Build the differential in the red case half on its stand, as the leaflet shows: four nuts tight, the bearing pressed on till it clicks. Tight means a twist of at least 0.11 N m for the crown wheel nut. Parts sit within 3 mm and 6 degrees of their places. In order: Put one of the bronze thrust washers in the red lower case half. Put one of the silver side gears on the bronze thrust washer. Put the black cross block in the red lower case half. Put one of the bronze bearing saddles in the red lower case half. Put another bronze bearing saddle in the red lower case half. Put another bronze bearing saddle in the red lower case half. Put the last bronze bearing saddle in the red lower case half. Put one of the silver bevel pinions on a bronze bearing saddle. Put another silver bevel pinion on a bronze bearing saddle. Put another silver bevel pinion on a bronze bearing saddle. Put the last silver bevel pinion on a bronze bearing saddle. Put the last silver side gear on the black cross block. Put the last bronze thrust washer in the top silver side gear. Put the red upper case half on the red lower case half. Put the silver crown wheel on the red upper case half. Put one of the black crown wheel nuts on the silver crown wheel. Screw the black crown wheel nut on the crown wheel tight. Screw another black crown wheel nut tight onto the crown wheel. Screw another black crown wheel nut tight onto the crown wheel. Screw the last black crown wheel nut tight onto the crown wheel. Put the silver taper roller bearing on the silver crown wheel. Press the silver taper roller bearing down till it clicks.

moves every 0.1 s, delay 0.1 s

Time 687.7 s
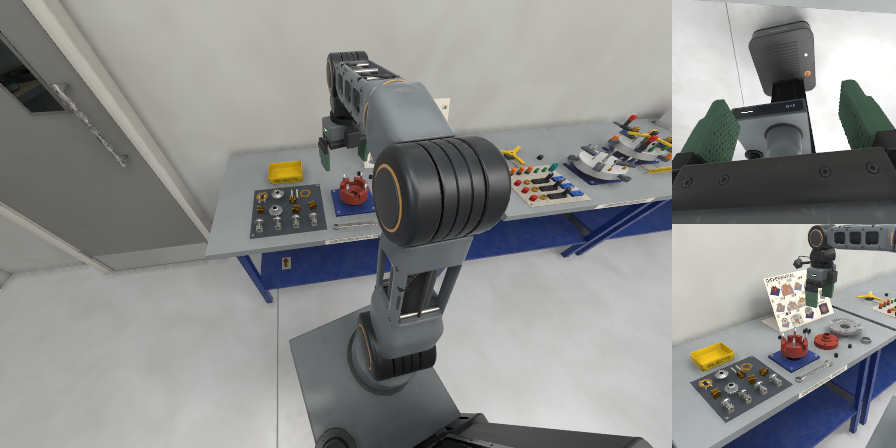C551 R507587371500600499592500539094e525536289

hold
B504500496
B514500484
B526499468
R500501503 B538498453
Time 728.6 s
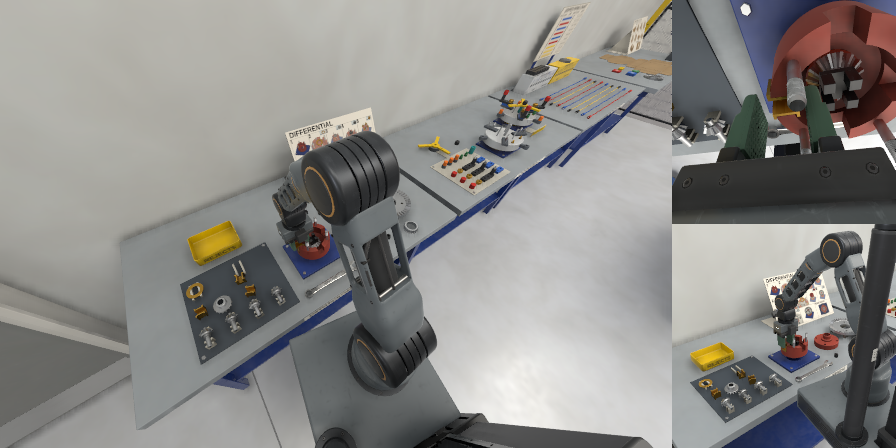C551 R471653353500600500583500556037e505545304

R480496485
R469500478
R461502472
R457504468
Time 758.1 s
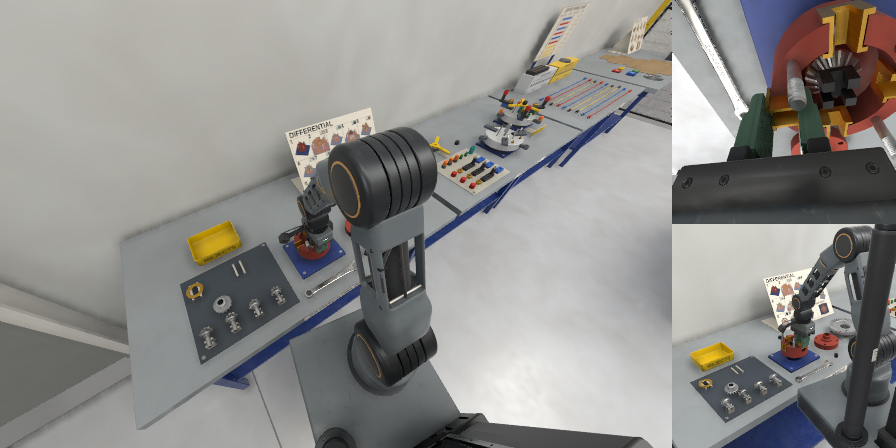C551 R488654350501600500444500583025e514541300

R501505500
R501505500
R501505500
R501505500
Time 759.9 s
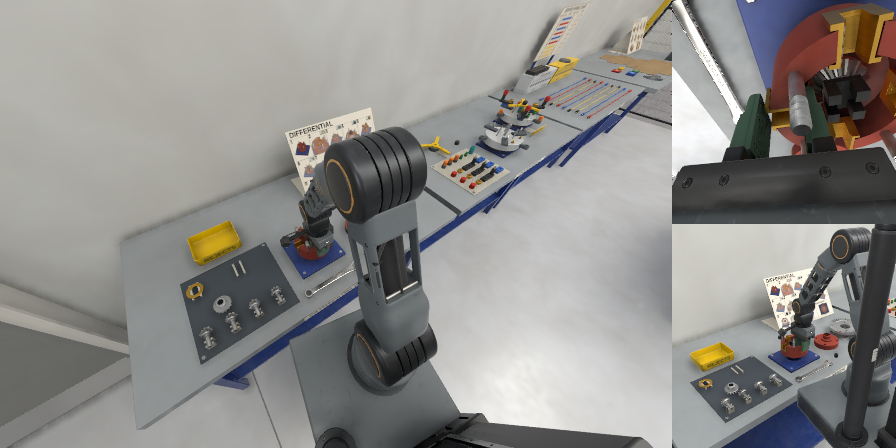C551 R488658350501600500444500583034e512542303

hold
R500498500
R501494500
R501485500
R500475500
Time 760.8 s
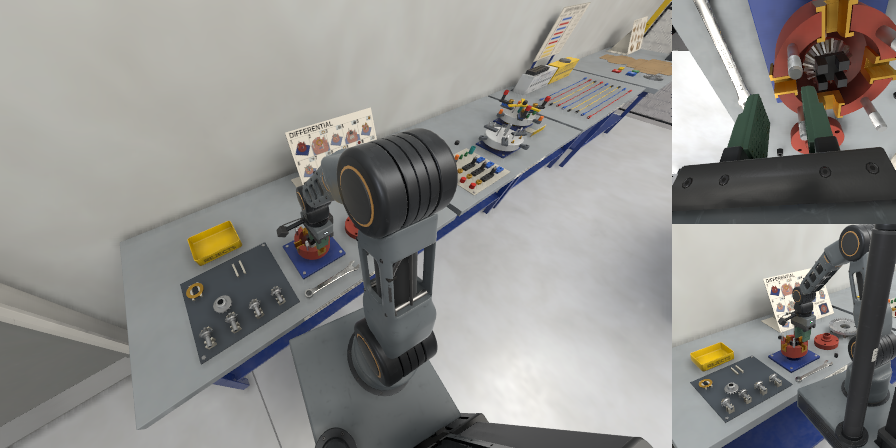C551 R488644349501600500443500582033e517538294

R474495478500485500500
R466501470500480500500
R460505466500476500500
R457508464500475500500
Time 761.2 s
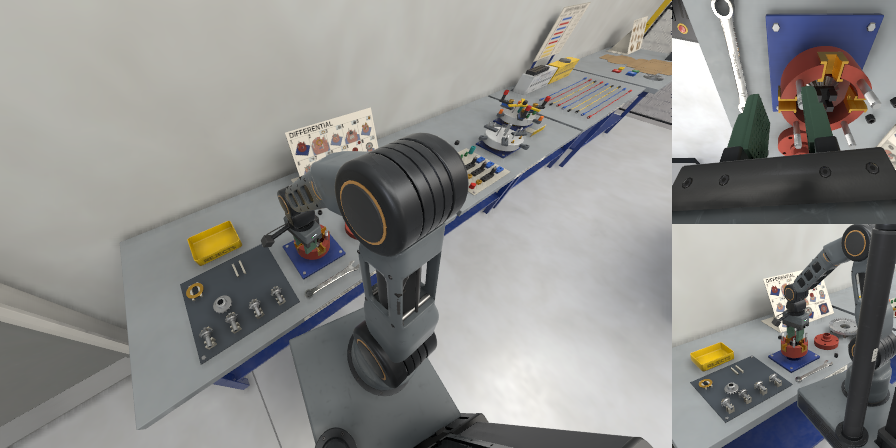C551 R477641340501600500426501568033e516537289

R456511463499474500500
R456512462499474501500
R456513462499475501500
R457513463500475501500
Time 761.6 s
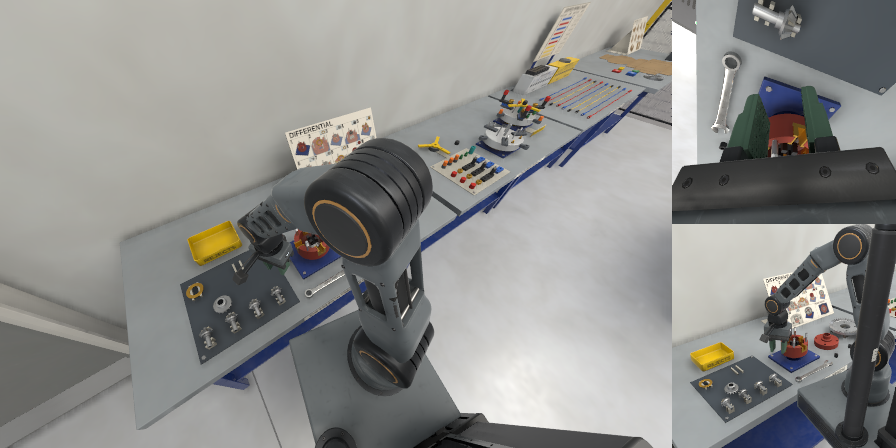C551 R458645324501600500406501534033e508539287

R456514463500474501500
R456514462499474501500
R456513462499474501500
R457513463499474501500
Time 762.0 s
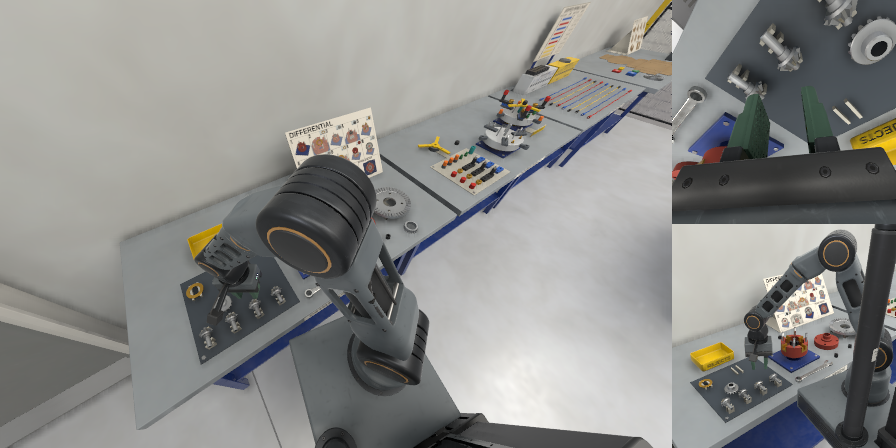C551 R439651308501600501400501496033e496543285

R458513464500475501500
R460513465500476500500
R465511470499479500500
R473508478499485501500
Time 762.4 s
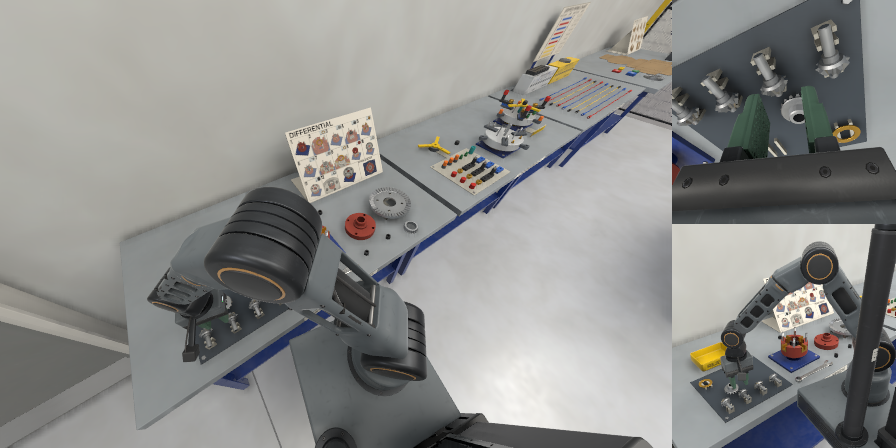C551 R421657292501600501409501458033e482550281

R484505487500491501500
R493503494500495501500
R497501498
hold
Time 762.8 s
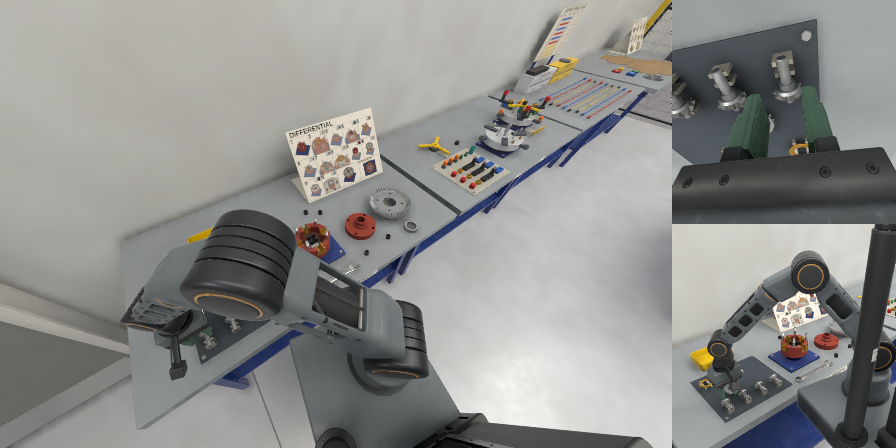C551 R413659285500600500417501444033e477554278

R500500500
hold
R501500500500500500488
R503502497
R504506495499500500500
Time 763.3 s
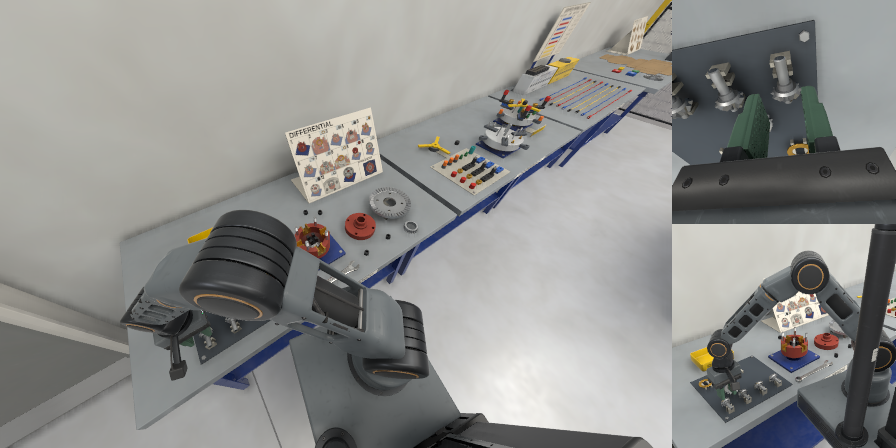C551 R413659285500600500417500444033e477554278

R503513495
R502520497
R502522499
R501520500
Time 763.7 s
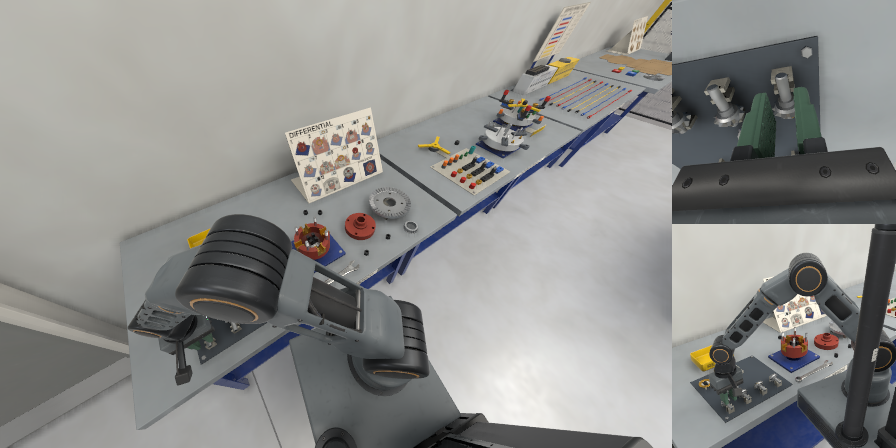C551 R414665283500600499417500444021e475556278

R500513500
R500507500
hold
hold
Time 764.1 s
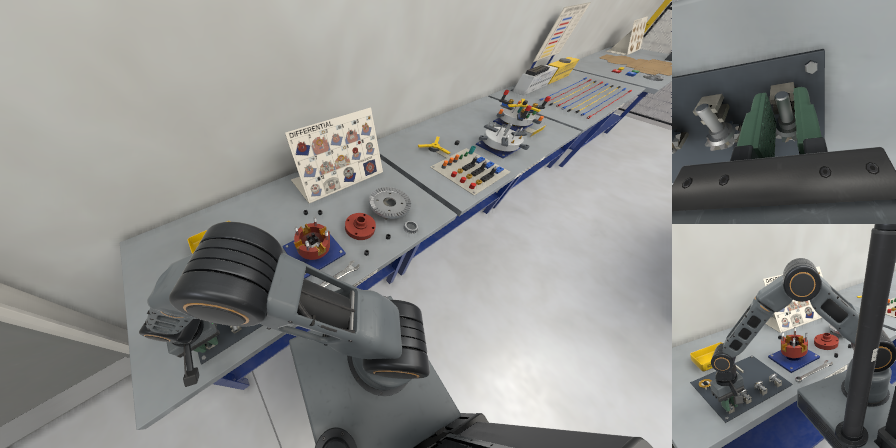C551 R415671283500600499417500444021e472559278

R500501500500500499479
hold
hold
hold
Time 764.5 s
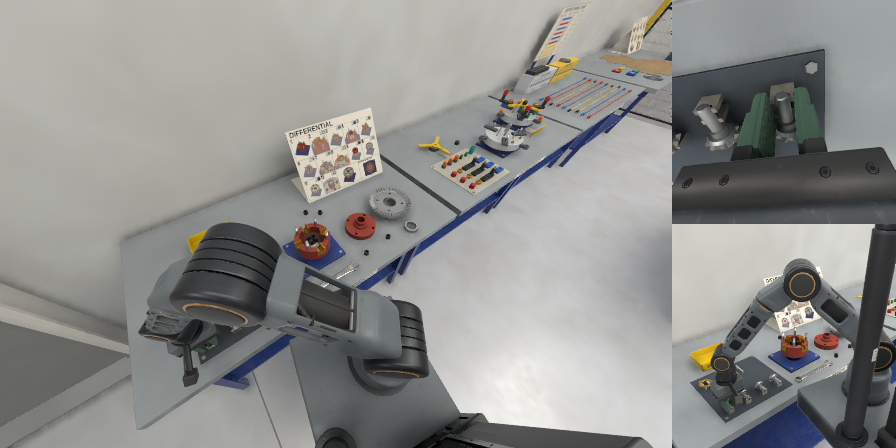C551 R414671283501600499417500444021e471559278

hold
R500500500
R500498500
R500490500
R501479501
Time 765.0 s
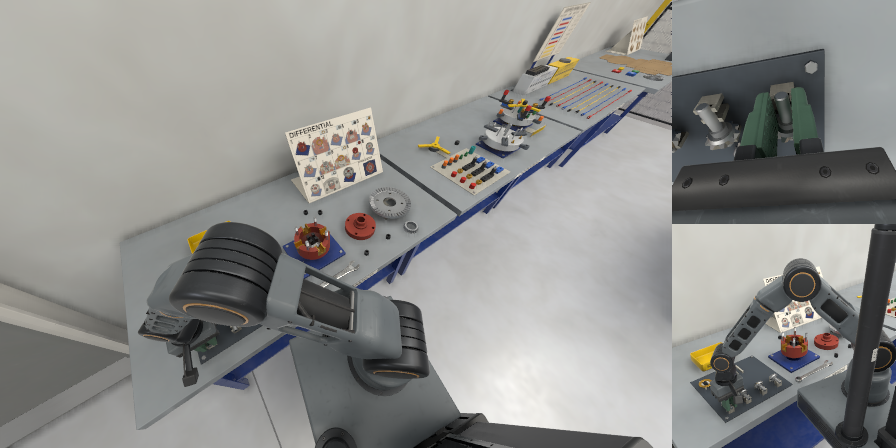C551 R414671283501600499417500444017e472559278

R503469504500502500500
R506462508500505500500
R513461517500511500500
R522466528500517500500
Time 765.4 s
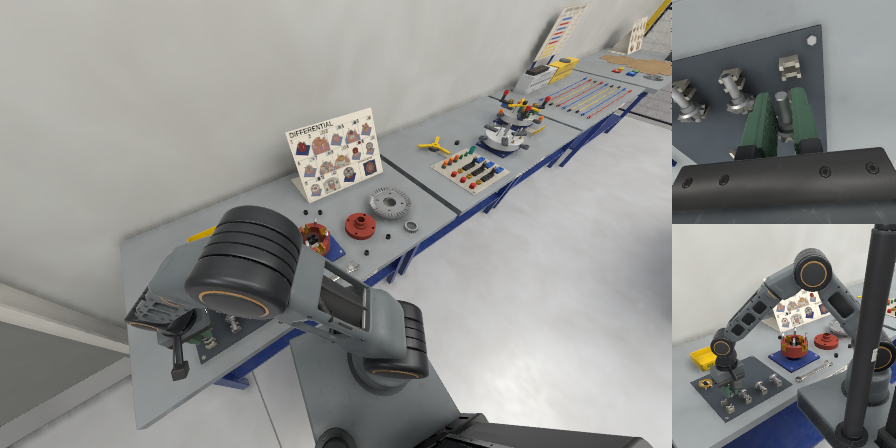C551 R416656285500600499414500449017e479552278

R529476537500523500500
R533487542500526499500
R535494544501528499500
R536498545501529500500
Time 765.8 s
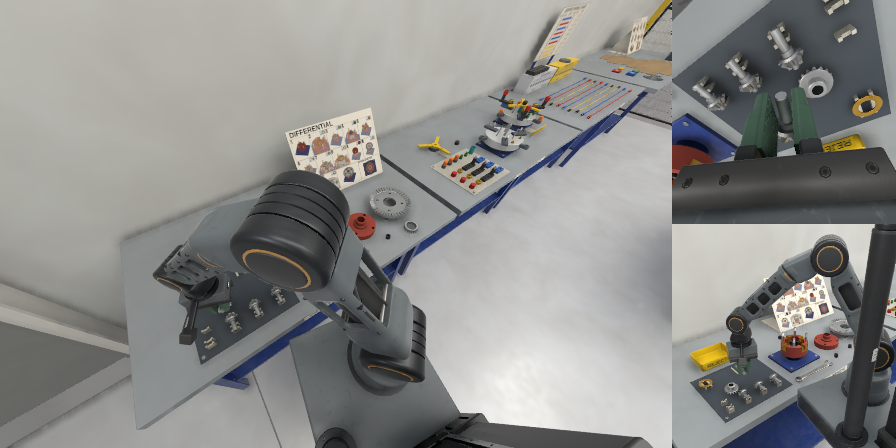C551 R429647302500600499402500482017e491545283

R536500545500529500500
R536500545500528499500
R536500545501528499500
R536500545501529500500
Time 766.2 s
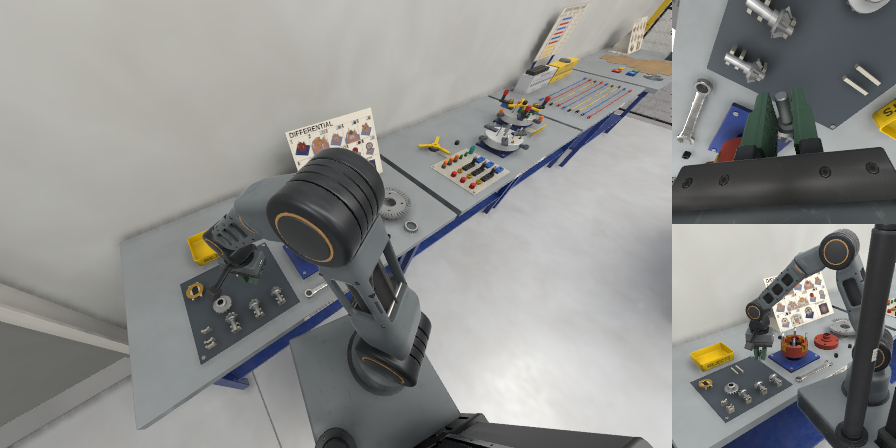C551 R443647319500600499402500520017e499542288

R536500545500529500500
R536501545500528499500
R535501543501527499500
R532501539501525499500
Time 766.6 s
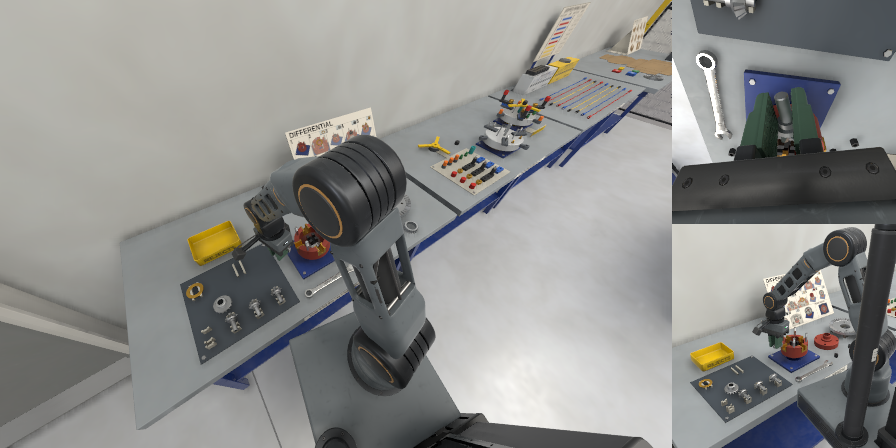C551 R461647341500600499423501564017e505541295

R525502531500520499500
R516505522500513499500
R509507512501507500500
R504507505501503500500
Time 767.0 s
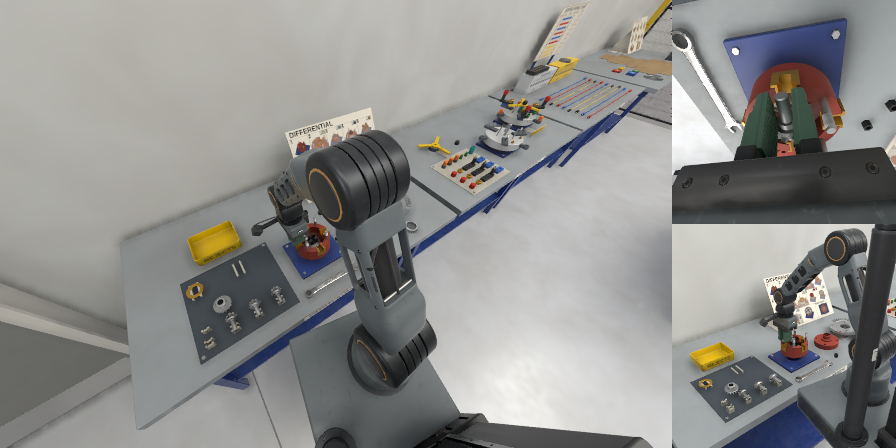C551 R470648352500600499442501582017e507543301

R501505501
hold
hold
R500500500
R500501500
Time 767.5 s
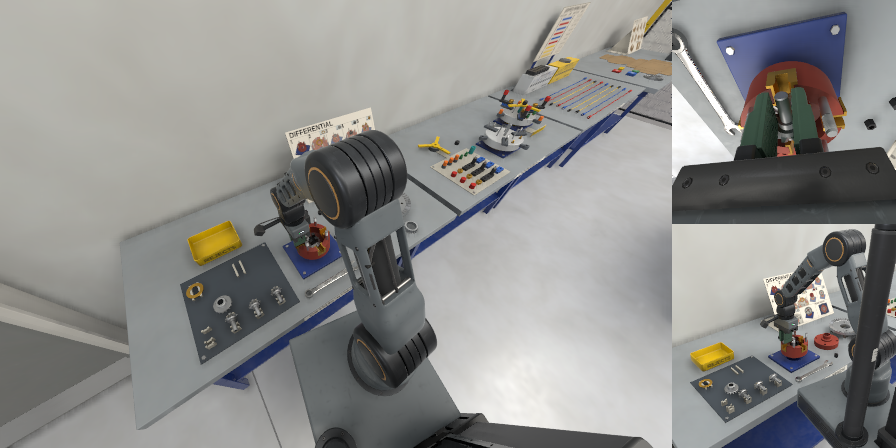C551 R471650353500600499444501583017e507544302

R500502500
R500504500
R500507500
R500508500
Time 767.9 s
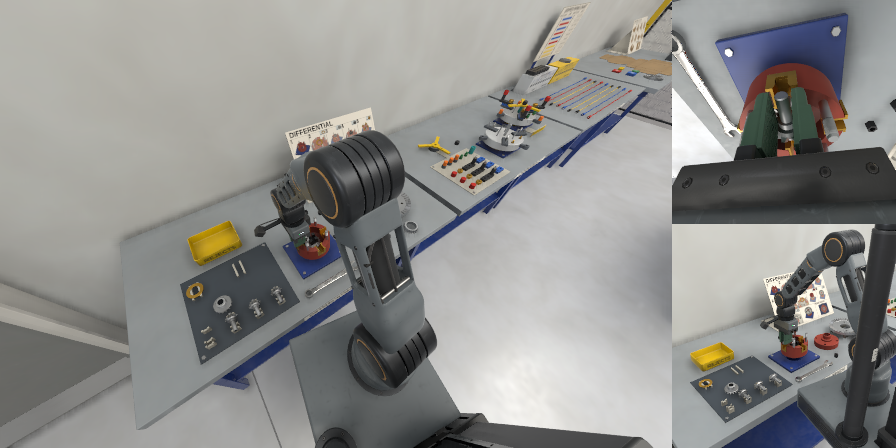C551 R471651353500600499444501583017e506544303

R500507499
R500505499
R500502500
hold
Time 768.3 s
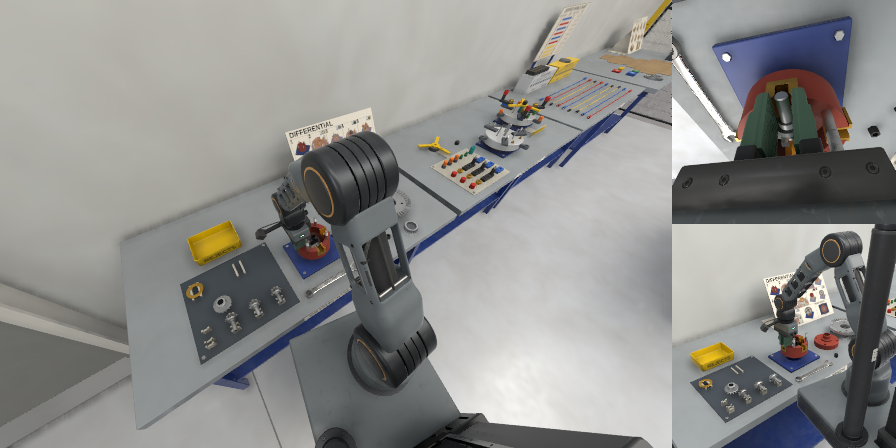C551 R471654353500600499444501583017e505545304

R500500500
hold
hold
R500500500500500500510
R500500500500500500508
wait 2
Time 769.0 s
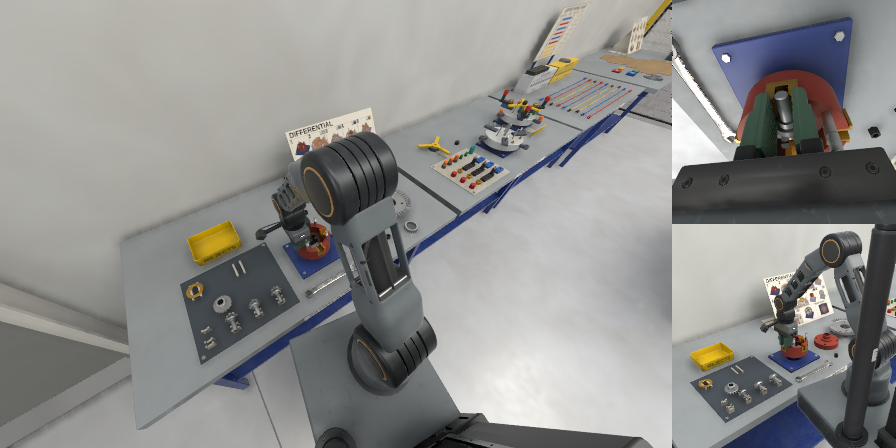C551 R470655353500600499444501583018e505545305

R501499500
R501497500
R500493500
R500483500
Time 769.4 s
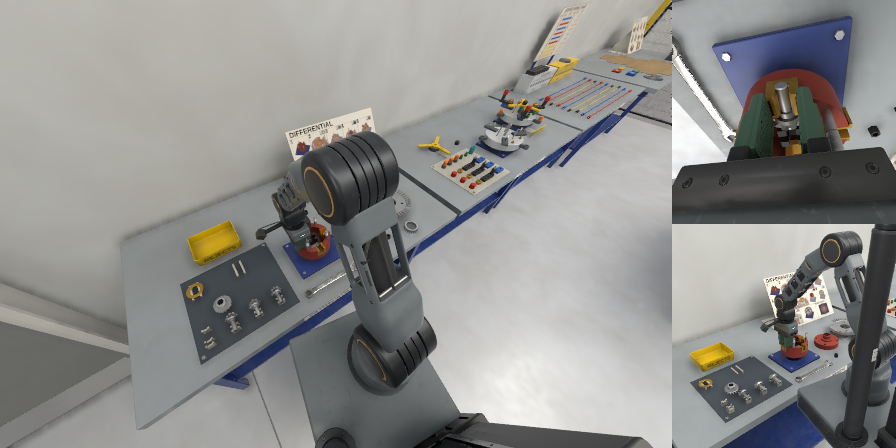C551 R471654353500600499444501583025e505545304

R500475500
R500473498500502500500
R499477495500506500500
R496486487499514500500
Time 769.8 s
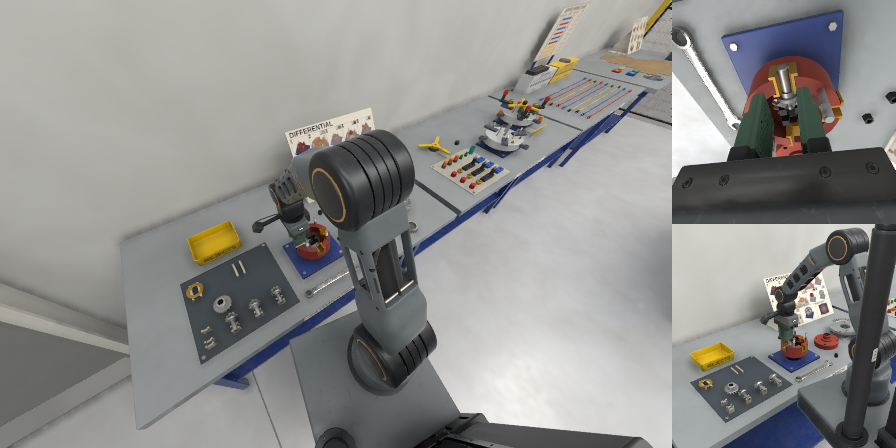C551 R471645353500600500445500583025e509542299

R494496478499524500500
R492504468500534500500
R491511461500542500500
R490518458500546501500
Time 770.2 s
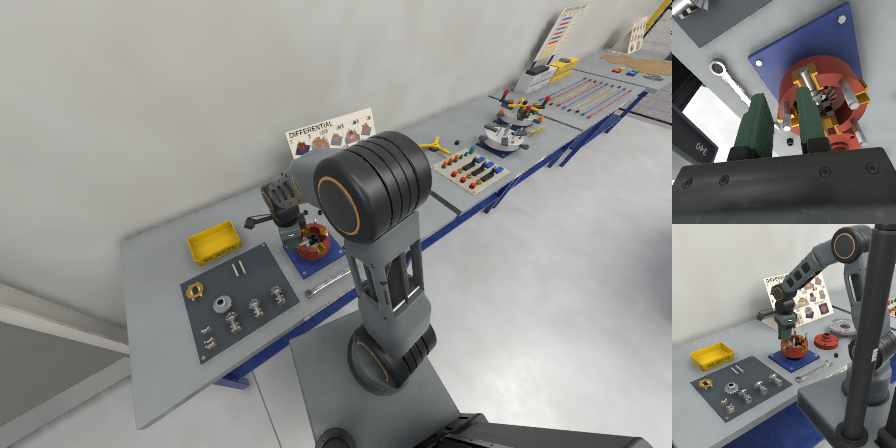C551 R468642343500600499477501597025e511539293

R489522457500546501500
R489525457499547500500
R490525458499545500500
R491522465500538501500
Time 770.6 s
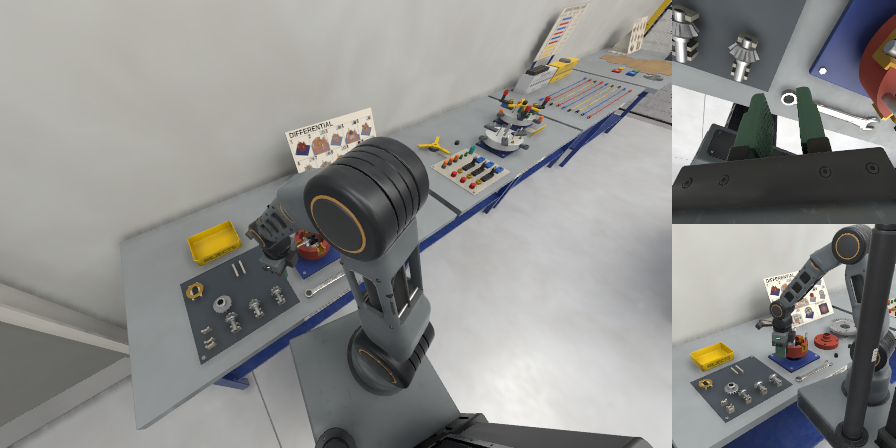C551 R464650327500600500538500593025e508539289

R494517472500530501500
R497511483499519500500
R498505492499509500500
R499502497
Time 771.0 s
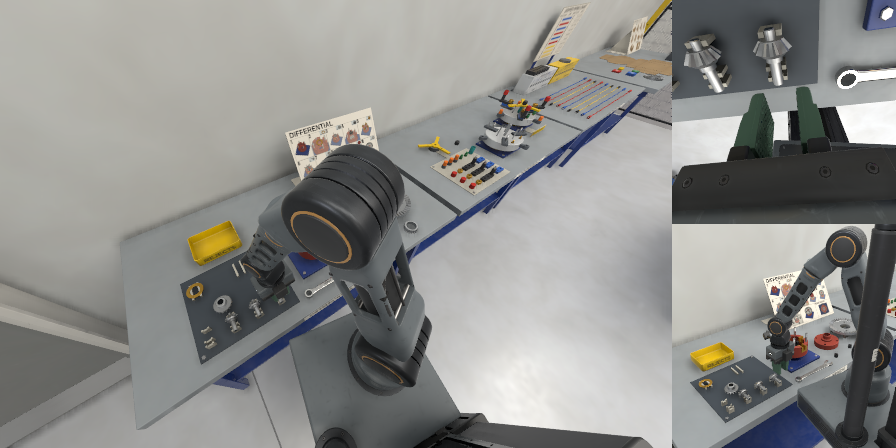C551 R461659312501600501581499559025e503540287

hold
hold
hold
R497502503500501500495
R495505505
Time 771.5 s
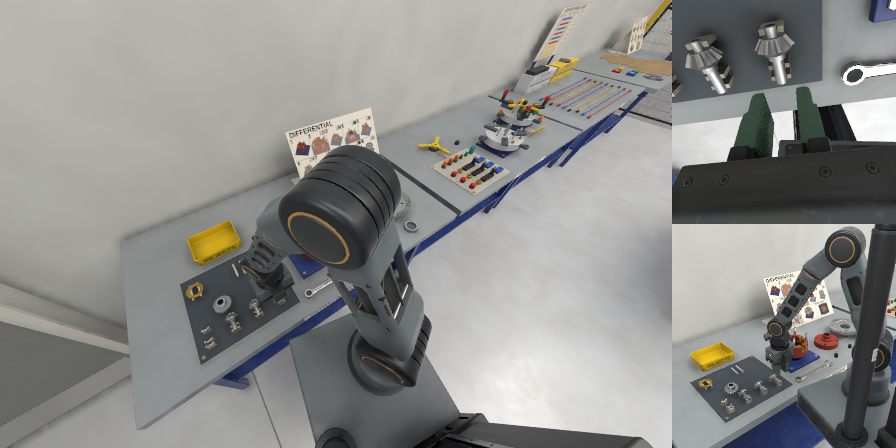C551 R461659311500600500582500557025e503540287

R495512505499500500500
R497519503
R499522501
R500520500
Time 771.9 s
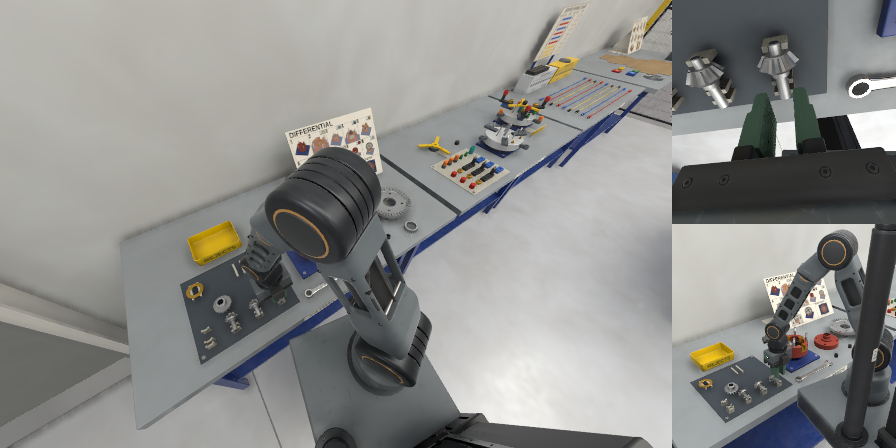C551 R459664313500600499583500556020e497543291

R500514500
R500507500
R500502500
R500501500
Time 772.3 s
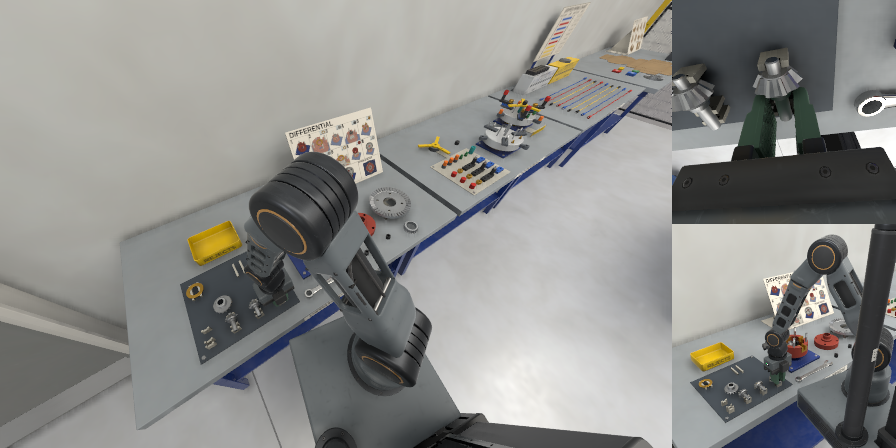C551 R459671313501600499583500556020e493546293

hold
hold
R500501500500500500480
hold
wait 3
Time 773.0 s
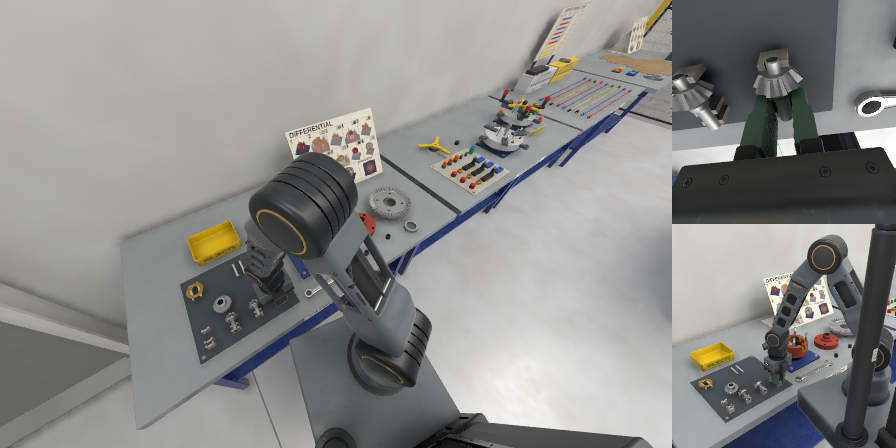C551 R459671313501600499583500556017e493546293

hold
R500500500
R500498500
R500490500
R500478501
R504467504
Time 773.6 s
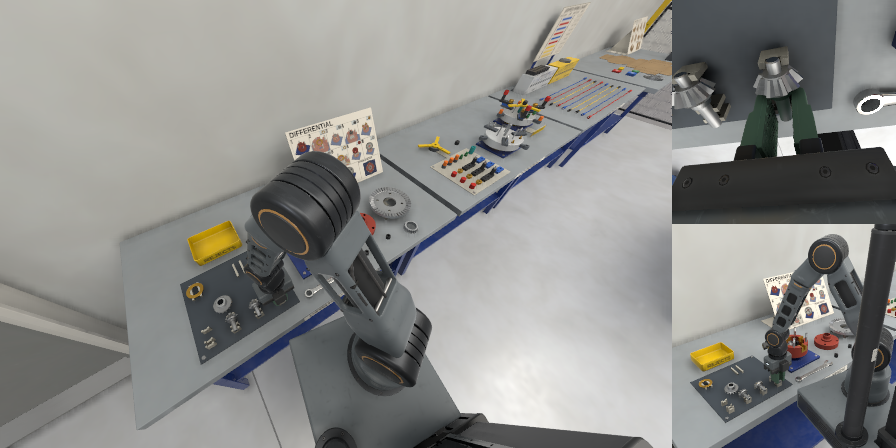C551 R459669313500600499583500556017e494545292

R508459510
R516455519
R525454530
R532459539
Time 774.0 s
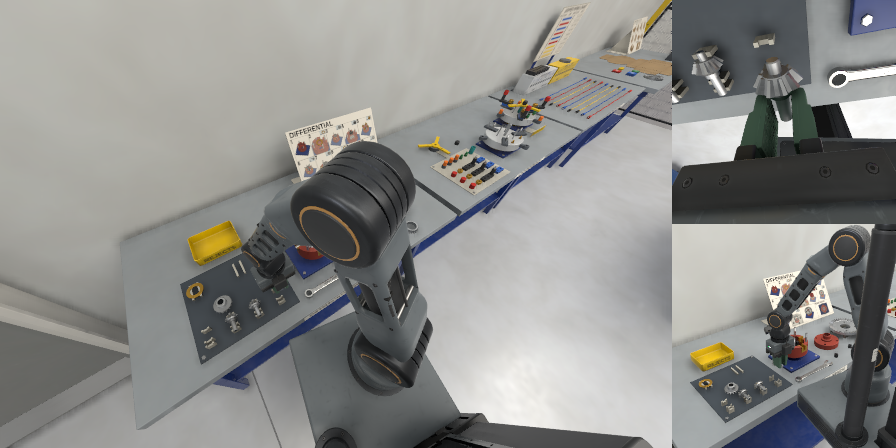C551 R463652318500600499583501556017e508538286

R536466545
R537477546
R536490545
R531504538
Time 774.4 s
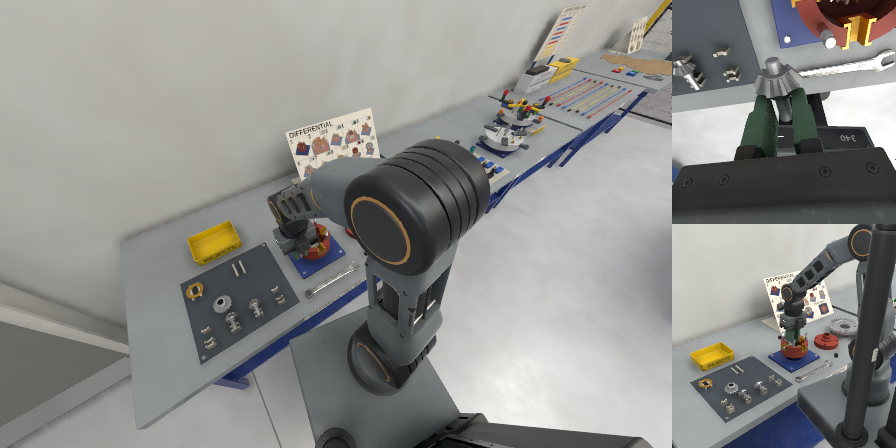C551 R477637336499600498583501556017e519536284

R524517529
R515524519501500499500
R508528510
R503524504
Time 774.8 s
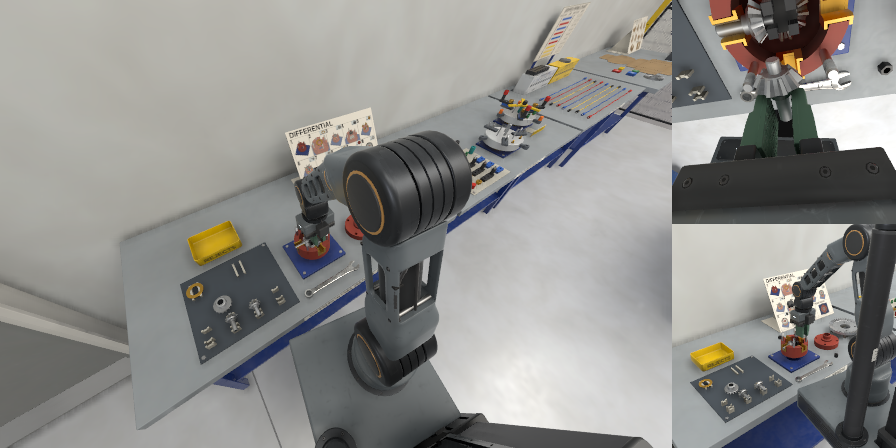C551 R488643349500600499583501556017e518538292

R501514501
R500506500
hold
hold
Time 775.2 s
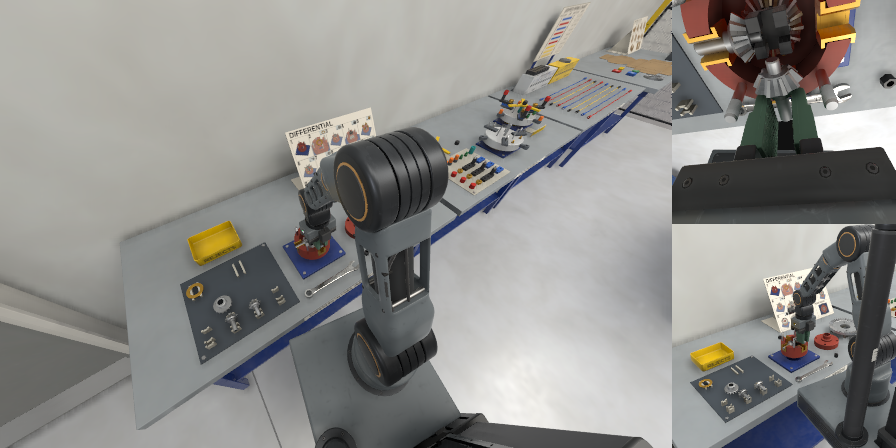C551 R489650350500600499583500556017e515540297

hold
R500500500
R500502500
R500505500
R500507500
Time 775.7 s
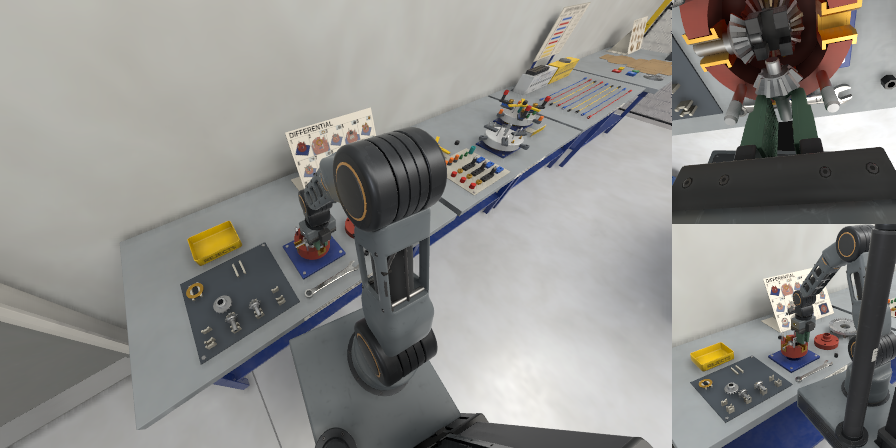C551 R489650350500600499583500556017e515540298

R500508500
R500508500
R500505500
R500502500
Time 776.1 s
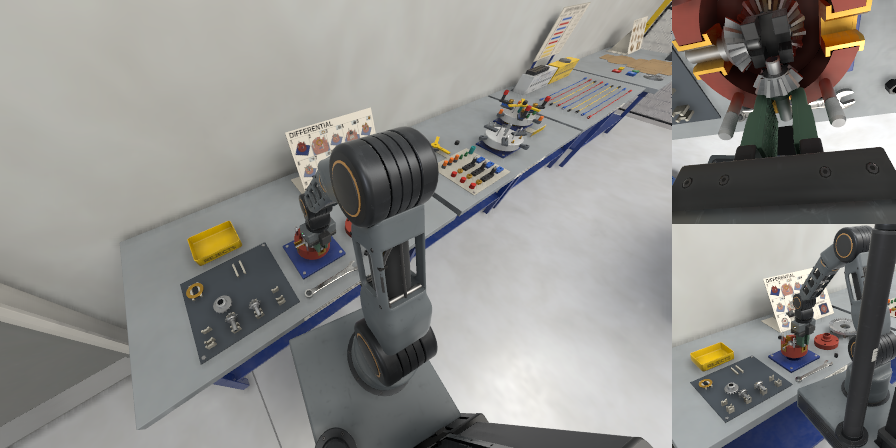C551 R489654350500600499583500556017e514541300

hold
hold
R500500500500500500510
R500500500500500500508
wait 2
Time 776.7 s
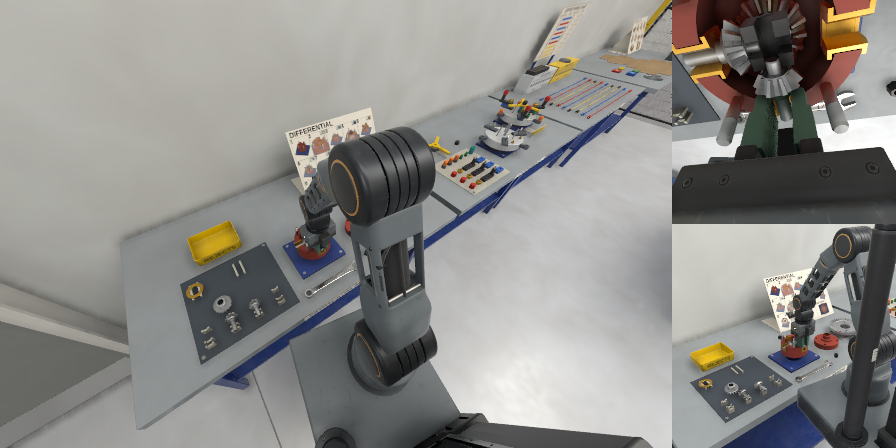C551 R489655350500600499583500556017e514541301

hold
hold
hold
R500497500
R500493500
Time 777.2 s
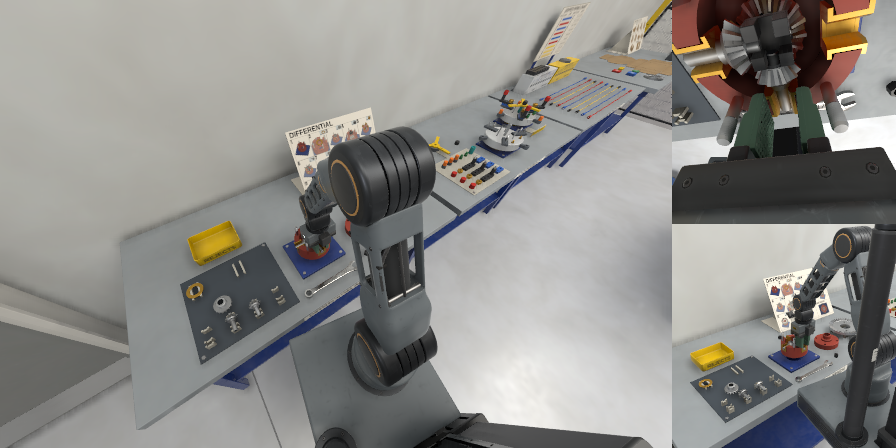C551 R488654350500600499583500556025e514541301

R500483500
R500475500
R497473498500497500500
R492477497500491500500
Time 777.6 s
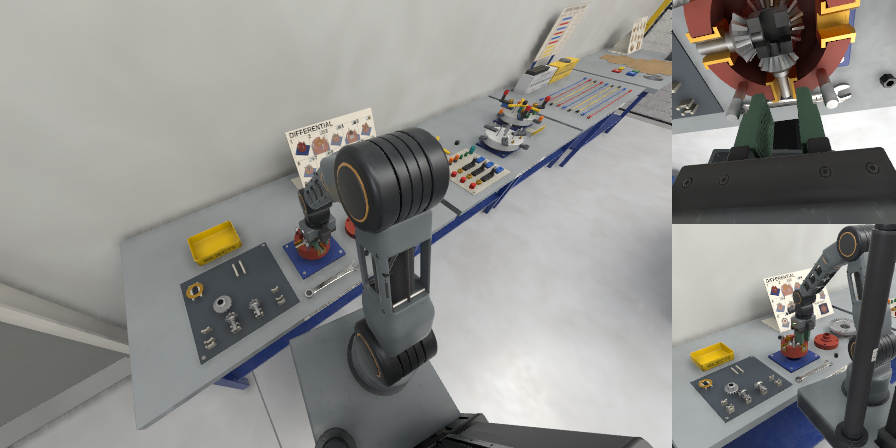C551 R488648350500600499583500556025e516539296

R484486495500480500500
R475494492500470500500
R467499488500461500500
R463501485500456500500
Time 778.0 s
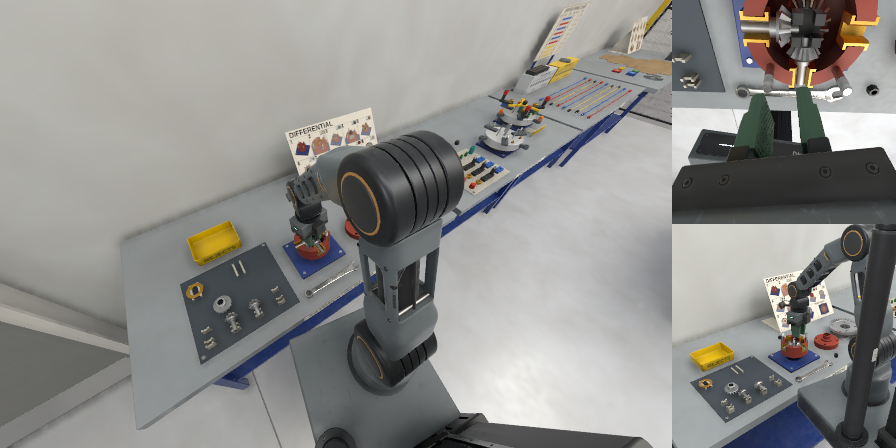C551 R481641347500600499563500578025e516538292

R462503482500453500500
R463506479500453500500
R463510477500453500500
R464512475500453501500
